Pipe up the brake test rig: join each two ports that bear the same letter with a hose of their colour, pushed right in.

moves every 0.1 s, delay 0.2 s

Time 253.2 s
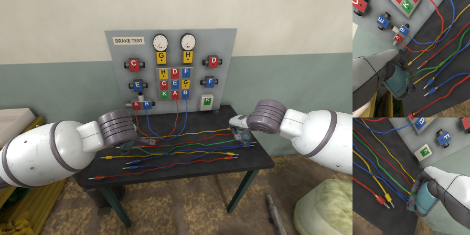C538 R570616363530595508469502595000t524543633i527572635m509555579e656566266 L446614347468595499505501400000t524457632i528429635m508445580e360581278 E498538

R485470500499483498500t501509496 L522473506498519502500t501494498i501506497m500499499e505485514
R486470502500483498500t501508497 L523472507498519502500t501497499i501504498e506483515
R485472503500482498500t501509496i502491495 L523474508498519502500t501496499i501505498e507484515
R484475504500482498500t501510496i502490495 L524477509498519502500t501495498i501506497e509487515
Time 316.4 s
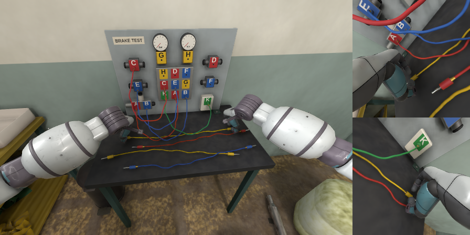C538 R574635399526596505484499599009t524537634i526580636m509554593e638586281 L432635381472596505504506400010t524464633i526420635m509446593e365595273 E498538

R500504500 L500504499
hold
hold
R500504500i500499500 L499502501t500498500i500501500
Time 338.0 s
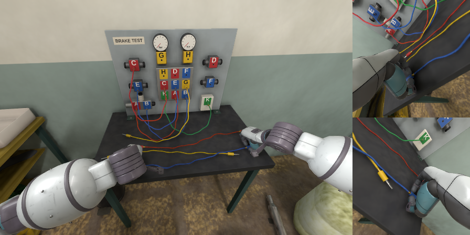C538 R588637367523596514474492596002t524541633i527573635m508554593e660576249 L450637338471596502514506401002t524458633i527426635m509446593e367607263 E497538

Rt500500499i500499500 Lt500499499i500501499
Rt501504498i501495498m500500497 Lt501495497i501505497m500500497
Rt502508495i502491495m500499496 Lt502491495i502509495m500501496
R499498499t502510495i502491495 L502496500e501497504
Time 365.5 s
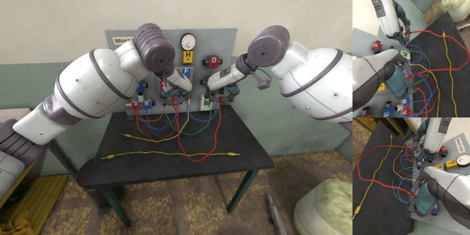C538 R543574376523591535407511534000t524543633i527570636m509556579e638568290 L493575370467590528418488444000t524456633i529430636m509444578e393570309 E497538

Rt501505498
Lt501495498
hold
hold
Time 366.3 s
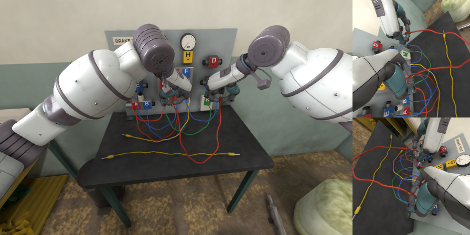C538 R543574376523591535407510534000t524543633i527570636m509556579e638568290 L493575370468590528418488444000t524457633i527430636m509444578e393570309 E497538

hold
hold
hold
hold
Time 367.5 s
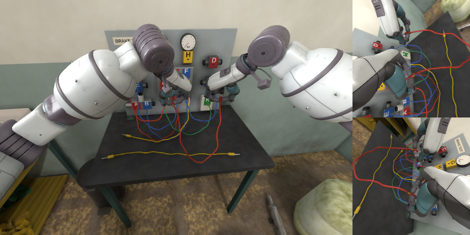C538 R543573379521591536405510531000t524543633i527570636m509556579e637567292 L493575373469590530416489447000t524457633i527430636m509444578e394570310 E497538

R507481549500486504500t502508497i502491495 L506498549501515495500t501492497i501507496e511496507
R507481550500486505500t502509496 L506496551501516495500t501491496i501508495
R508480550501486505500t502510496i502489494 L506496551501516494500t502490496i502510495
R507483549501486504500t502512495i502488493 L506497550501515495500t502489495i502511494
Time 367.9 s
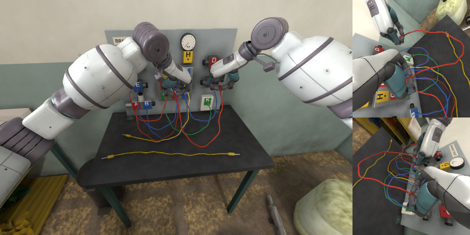C538 R545566396510592538401505513000t524543633i528570635m509556579e629564300 L496574391480592534407493464000t524457633i527430636m509444578e398569312 E497538

R505488545501489503500 L504500545501511496500
R501493539501493501500 L501501539501507497500
R499499531 L499503530
R498501523e485490511 L498502522
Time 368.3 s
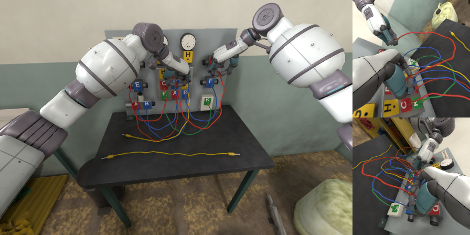C538 R547560415497592539400499496000t524543633i527570635m509556579e616559311 L498573410492593536402499481000t524457633i527430636m509444578e407567316 E497538

R499502512 L499501512
R500501504 Lt502490496i502510495
Rt502510496i502490494 Lt501494497i501506496
Rt501506498i501493496 Lt501495498i501505497
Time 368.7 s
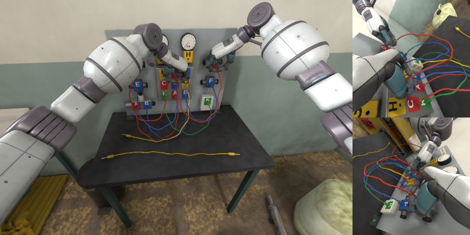C538 R547560424497592539400499494000t524543633i527570635m509556579e612556314 L497574418493593537402499483000t524457633i527430636m509444578e411565318 E497538

Rt501505499i501494497
R500500500t501505498
hold
hold
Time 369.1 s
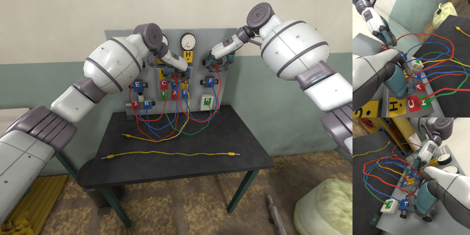C538 R546560424498592540400500495000t524543634i527570636m509556579e612556314 L497574418493593537402499483000t524457633i527429636m509444578e411566318 E497538

hold
hold
hold
hold
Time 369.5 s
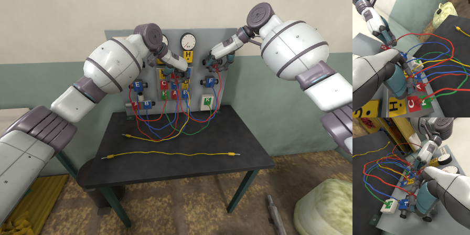C538 R547560424498592540400500495000t524543633i527570636m509556579e612556314 L497574418493593537402499483000t524457633i527429636m509444578e411566318 E497538

R500499503500498501500 L500499503502501500500
R499498506500496501500 L499498506502502501500
R499497508 L499498508
R498498508 L499498508501500500500
R499499507 L500499507
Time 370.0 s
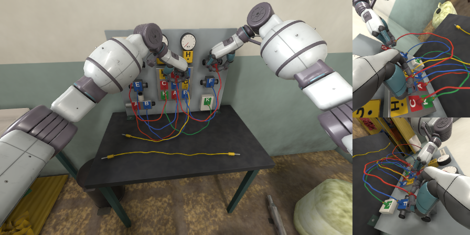C538 R546560426495592540400499491000t524543633i527570636m509556579e610555316 L497573420493592539401499484000t524457633i527429636m509444578e411565318 E497538

R499499506 L499498506500500500500
R500498505497500499500 L500497504497500500500
R500497504494500499500 L500496503495500499500
R499496503491500499500 L499496503492500498500
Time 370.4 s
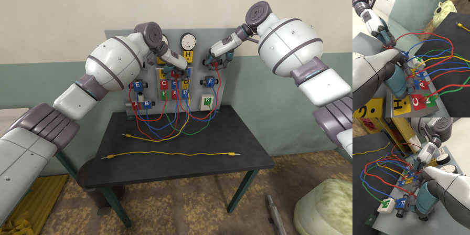C538 R546559428496592539400499491000t524543633i527570636m509556579e606553318 L497573422493592538401499484000t524457633i527429636m509444578e413563319 E497538

R500496504490500499500t501506498i501493496 L499495504490500498500
R499495505489500499500t501508497i502492495 L500495505490500499500i501506497
R500496506490500499500t501509496i502491494 L499496506491500499500t501493497i502507496
R499497508493500499500t501510496i502490494 L499497508494500499500t501492497i502508496
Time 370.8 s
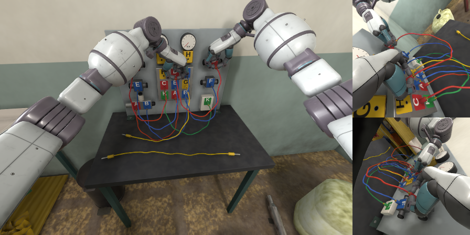C538 R546558429497597526400499491000t525543633i527570636m509556579e598546322 L497571423495596526401500484000t525457633i527429636m509444578e419559322 E497538

R498500510t501511495i502489493 L498499509t500491496i501509495
R499501508i502488493 L499501508499500500500t500489495i501510495
Li502511494
hold
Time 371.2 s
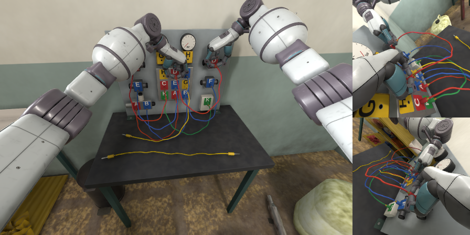C538 R545557431497598520400499491000t526543633i528570635m509556579e591541326 L497570425497598520401500485000t527457633i527429636m509444578e423556324 E497538

hold
hold
hold
hold
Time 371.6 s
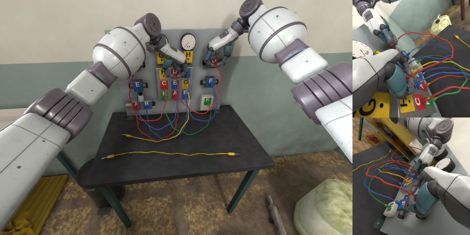C538 R545557431498598520400499491000t526543633i527570635m509556579e591541325 L497571425496598520401500485000t527457633i528430636m509444578e423556323 E497538

hold
hold
hold
hold
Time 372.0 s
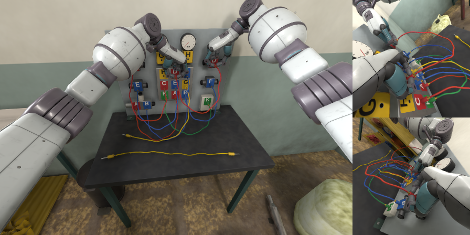C538 R545557431498598520400499491000t526543633i527570635m509556579e591541325 L497571425496598520401500485000t527457633i528430636m509444578e423556323 E497538

hold
hold
hold
hold
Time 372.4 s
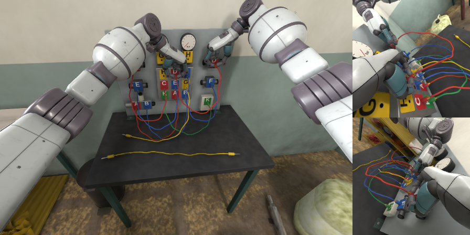C538 R545557431498598520400499491000t526543633i527570635m509556579e591541325 L497571425496598520401500485000t527457633i528430636m509444578e423556323 E497538

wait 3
Lt498489494
hold
Rt499507497i501492496 Lt499493497i501507497e498495500
R500500501t500501499i500499499 L500500501t500499500i500501500
Rt500499500i500501500 Lt500501500i500499500
hold
Rt500499500i500501500 L500500501t500501499i500499499
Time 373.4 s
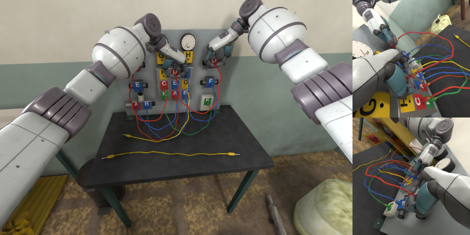C538 R545557431498598520400500491000t526542633i527571636m509556579e591541325 L497571425496598520401500485001t527457634i528429636m509444578e423555323 E497538

Rt500499500i500501500 Lt500501500i500499500
R500501500t500495500i500504500 L500500500501500500500t500505500i500496500
R501501498504500501500t499493500i499508500m500499506 L500501498504500501500t499506500i499492500m500500503
R501501496507499501500t499495500m500498509 L500501495507501501500t498504500i498494500m500502510
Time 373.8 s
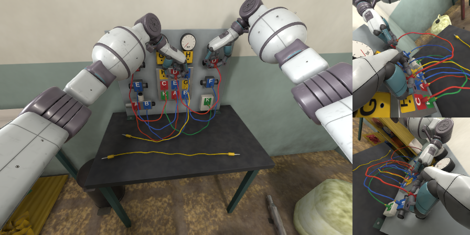C538 R545557431498598520400499491003t526541633i527572636m509556579e591541325 L497571425496598520401500485003t527459633i528427636m509444578e423555323 E497538

R502501493510499501500t499499500i499504500m500498509 L501501492510501501500t498501500m500504512
R501501492512498501500m500500507 L501500492511502501500m500501510
R502501492512498502500t499501500m499501505 L500502491511502502500m500499506
R502501492509498502500 L499502491509501501500
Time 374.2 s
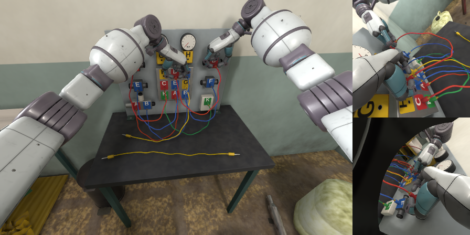C538 R546558430497595530400499490010t525536633i526580636m509553588e601549321 L497571424495595531401500486009t525463633i526421636m509447589e416560321 E498538

R502503491506499501500m500500502e520511489 L500504489505501500500
R501504491 L500504490502501500500
R501502495m500500501 L501502494
L500500498
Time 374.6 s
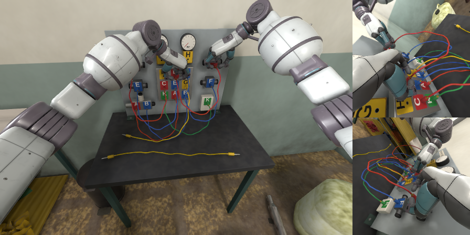C538 R546558427495591541401500488010t524536633i526580636m508554592e609554316 L497572420494591541401500488010t525463633i526421636m509445593e410564318 E498538

hold
hold
R499500500i500498500 L500501501t499499500i500502500
R499500500t500504500i501495500 L501500501t499496500i500505500
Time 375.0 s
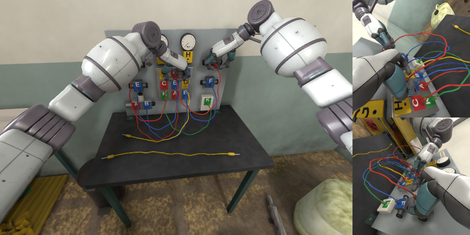C538 R547558426494591541401499488010t524536633i526580636m508554593e609554316 L497572419494591541401499488010t525463633i526421636m509445593e410564318 E497538

Ri501494500 Lt500495500i501506500
Rt500504500i501494500 L501500500t500496500i501506500
Rt500503500i501494500 Lt500497500i501506500
Ri501494500 Lt500497500i501506500
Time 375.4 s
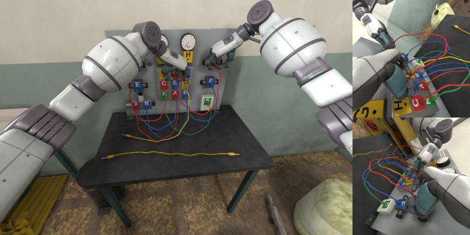C538 R546558426494591541401499488004t524540633i527575636m508554593e609554316 L497572419494591541401499488003t524459633i527426636m509445593e410564318 E497538

Rt500503500i500494500 Lt500497500i500506500
Rt500504500i500495500 L500500501t500496500i500506499
R499500504t500504500i501494499 L500500504t500496500i501506499
R498500509t500505500i501494499 L500501507t500495500i501506498
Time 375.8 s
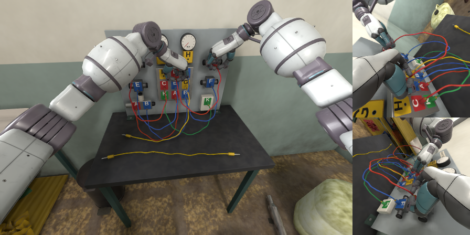C538 R546558426494591541401499488000t524543634i527568636m508554593e609554316 L497572419494591541401499488000t524456633i527433636m509445593e410564318 E497538

R498501512t500503498i501496498 L500501510t500493497i501507496m500500499
R498502514t501511495i502490494m500500497 L499502512t501485492i503514490m500501496
R498503516t501518490i503483489m500499496 L498503514t503479487i505521485
R498503517t501522489i504480487 L497504516t502479488m500500496
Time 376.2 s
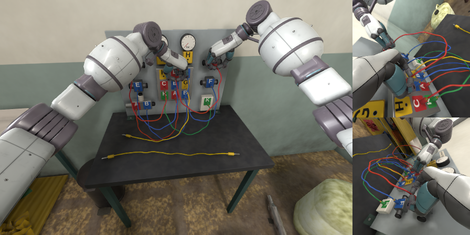C537 R546558429494591541401499488000t526544633i528566636m508554593e606553319 L498572422494591541401499488000t525455634i528434636m509445592e412564320 E497538

R498504516t500521489m500500496 L497504518m500500496
Rm500500496 L497504520m500500496
R499504514i504481488m500500496 Li504519488m500500496
Rm500500496 Lm500500496
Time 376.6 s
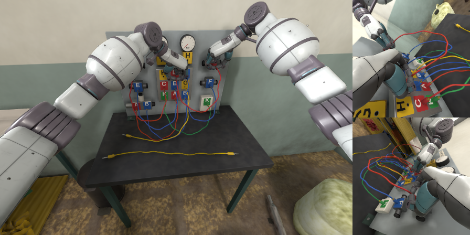C537 R545558431494591542401499488000t527546632i528565635m508554587e604553321 L498572424495591542401499488000t527454632i528436634m509446587e414564321 E497538

hold
Rm500500496 Lm500500496
hold
Rm500501497
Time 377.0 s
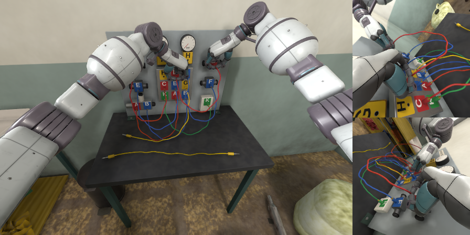C537 R545558432494591542401499488000t527546632i528565635m508554583e604553321 L498572424495591542401499489000t528454632i528436634m509446582e414564321 E497538

L496504516m500498498
L498504514
Rm500501499 L499504512
hold
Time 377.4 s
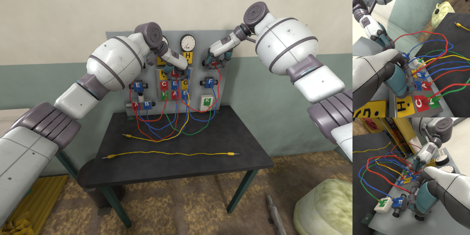C537 R545558432494591542401499488000t527546632i528565635m508555579e604553320 L498572424495590542401499488000t528454632i528436634m509444579e413564321 E497538

L498504514
L498503516
L498503517
L498504518
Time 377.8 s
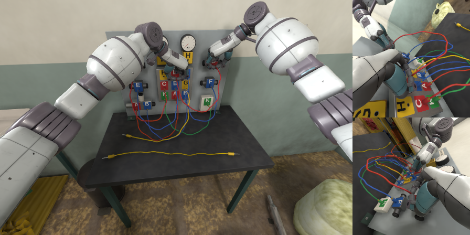C537 R545558432494591542401499488000t527546632i528565635m508556579e604553320 L498572424495591542401499488000t528455632i528436634m509444578e414564321 E497538

hold
hold
L498504515
L499504512
hold
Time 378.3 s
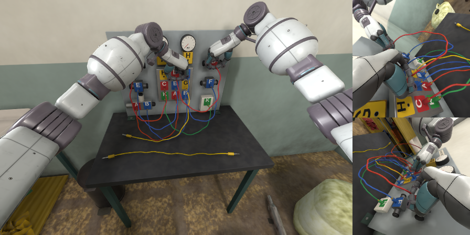C537 R545558432494591542401499488000t527546633i528565635m508556579e604553321 L498572424495590542401500488000t528455632i528436634m509444578e414564321 E497538

hold
L499504515
L498504516
L498504517
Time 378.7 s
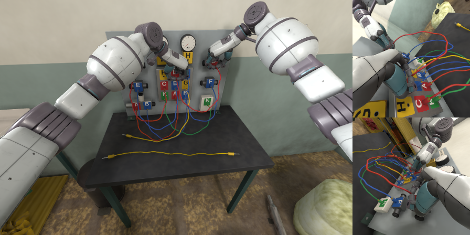C537 R545558432494591542401499488000t527546633i528565635m508556579e604553320 L498572424495591542401500488000t528455632i528436634m509444578e414564321 E497538

L498504518
hold
hold
hold
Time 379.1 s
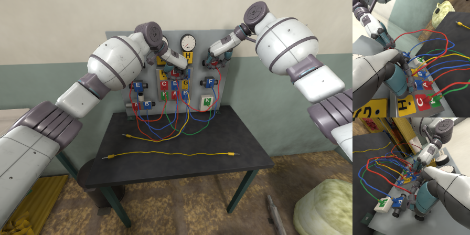C537 R545558431494591542401499488000t527546632i528565635m508556579e604553320 L498572426495591542401500488000t528455632i528436634m509444578e415563321 E497538

hold
hold
hold
hold
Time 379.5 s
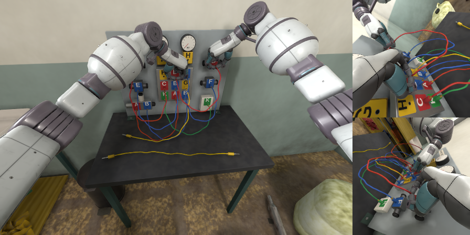C537 R545558432494591542401499488000t527546632i528565635m508556579e604553320 L498572426495591542401500488000t528455632i528436634m509444578e415563321 E497538

R500502504t500518490i503484489m500500501 L500502505t499481491i503515490m500501501
R500500498500500500500t499508495i501496495m500499506 L501500499500500500500t498492496i501503496m500501506
R501495492t498496500i499509499m500499511 L501495493t497504500i499489500m500501510
R502489486t498491501i498514501m500501509 L502490487t497508502i498485501m499499509e491496498
R502483477t499490502i498514501m500500504 L504483477t497509502i497485501m499500508
R504481469t499493501i498508501m500500503 L504480469t498506501i498492501m500501506
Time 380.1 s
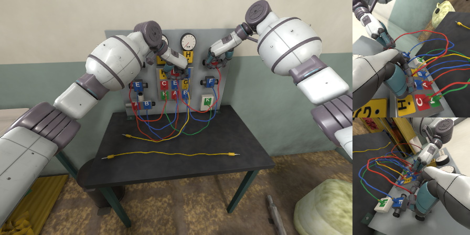C538 R546558428494591542401499488000t525544632i528570634m508554587e608553316 L498571422495590542401500488000t526456632i528430634m509445586e412563318 E497538

R505484459t500498500i500502500m500499504 L505483459500500500500t500502499i500498500m500500502
R506488452499501501500i500499500e536508476 L503488452500499500500t500500499i500501500m500500501
R507493447499504501500t500501500 L498492446499496500500
R510494445499508501500 L490494444499493499500
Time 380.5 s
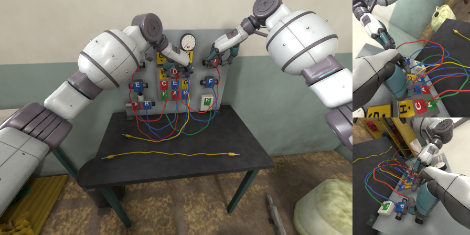C538 R547551415495590542401500488011t524536633i526581635m508554592e619556310 L500564409494590543401500488011t524463633i526419635m508445592e405564316 E497538

R511499444499512502500 L481498446499489499500
R512503445498516502500 L473502449499486498500e460508477
R512508449498519502500 L469507451498483498500
R512510454498520503500e538501457 L467508453498482498500
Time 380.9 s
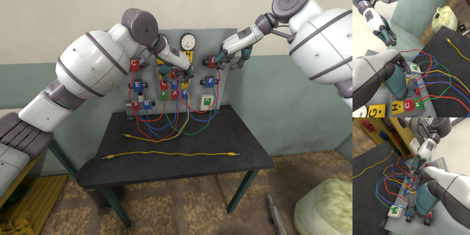C538 R551549393499590543400498501010t524537633i526580635m508554593e636560295 L495562387490590543403501476010t524463633i526420635m508445592e390568308 E497538

R511515460499520503500 L466512457498481498500
R511520466499520503500 L465515461499481498500
R509526473498520502500 L464521468498480499500
R508529479498520502500 L464524475498479499500
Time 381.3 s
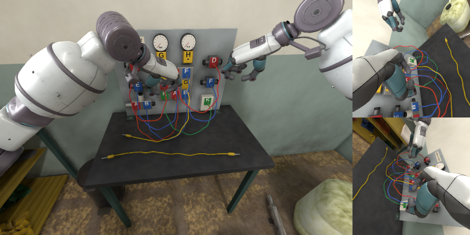C538 R557554375507591541404495529010t524537633i526580635m508554593e650561278 L481566369484591538412504453010t524463633i526420635m508445592e375572297 E497538

R507533485499520502500 L465528482499479498500
R507536489499519502500 L465530486499479498500
R506538491499519502500 L466532490499479499500
R506538493499520502500 L466533493499479499500
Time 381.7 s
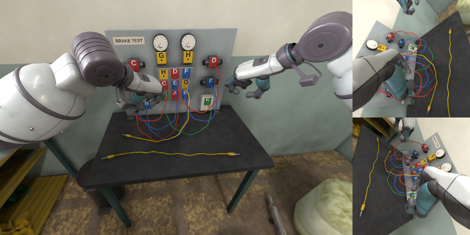C538 R560566367515592536417492555010t524537633i526580635m508554593e656563268 L467576359477592532429506430010t524463633i526420635m508445592e365577285 E497538

R505539493499520502500 L467534494499480499500
R506539493499520501500 L466534495499480498500
R506539493499520501500 L467534495500480498500
R506539493499520501500e499512495 L466534495500479499500e487509477
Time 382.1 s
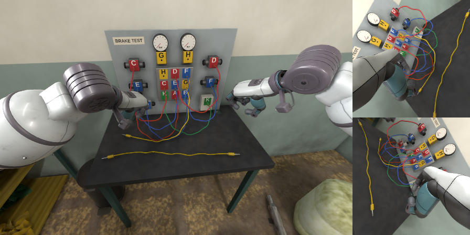C538 R563582363520594529435491576010t524537633i526580635m508554593e657567263 L453589355471593523452507413010t524463633i526420635m508445592e359583275 E497538

R506539493500520501500 L466534495499480499500
R506539494500520501500 L466533495499480499500
R506539494499520501500 L466534495500480499500
R506539493499520501500 L466534495500479499500
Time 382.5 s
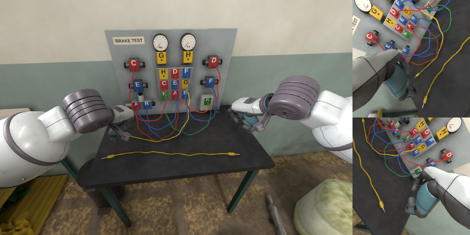C538 R566598360525594521459491591010t524537633i526580635m508554593e656573261 L439602353469594514478507403010t524463633i526420635m508445592e354587265 E497538

R506539493499520501500 L466534495499479498500
R506539493499520501500 L466533495499480498500e494506482
R506538494499519501500 L467532495500481499500e494505483
R506535494499518501500 L469530495500482499500e496505485
